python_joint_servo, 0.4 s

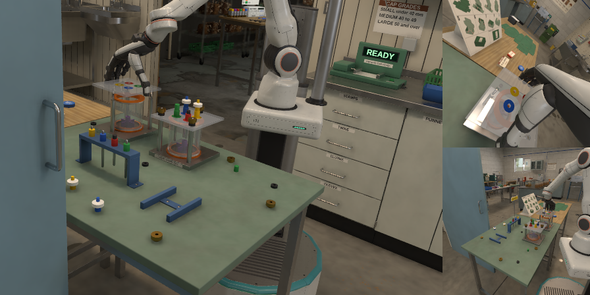R joints 61 13 117 -63 42 81, 256 -537 174, 2 -2 -100, -38 -93 1, 136, tips 23 -32 167, 30 161 170, 6 160 172, -17 159 168, -40 150 144. Torso joints 540. Base. Camera 1745 91 611, -92 -16 -37, -21 97 11
arm.servo_j([1.064, 0.225, 2.040, -1.105, 0.727, 1.413])
arm.gripper.move(0.136)
arm.move_thumb(0.023, -0.032, 0.167)
arm.move_index(0.030, 0.161, 0.170)
arm.move_middle(0.006, 0.160, 0.172)
arm.move_ring(-0.017, 0.159, 0.168)
arm.move_little(-0.040, 0.150, 0.144)
torso.move(0.540)
base.move(0.000, 0.000, 0.000)

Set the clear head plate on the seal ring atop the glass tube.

arm.servo_j([1.062, 0.233, 2.042, -1.114, 0.722, 1.428])
arm.move_thumb(0.017, -0.020, 0.170)
arm.move_index(0.030, 0.139, 0.177)
arm.move_middle(0.007, 0.149, 0.175)
arm.move_ring(-0.016, 0.145, 0.172)
